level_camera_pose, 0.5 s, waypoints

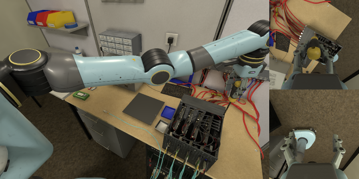R -122 615 -364, -5 100 3, -51 0 -86, 104. L 380 376 392, 7 100 2, -12 3 -99, 31. Camera 1419, -4 65 76, 100 6 0
R470654159495600503449500414104 L595594348507600502488503401031

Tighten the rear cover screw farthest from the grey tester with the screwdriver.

L596596350508600502419508442000
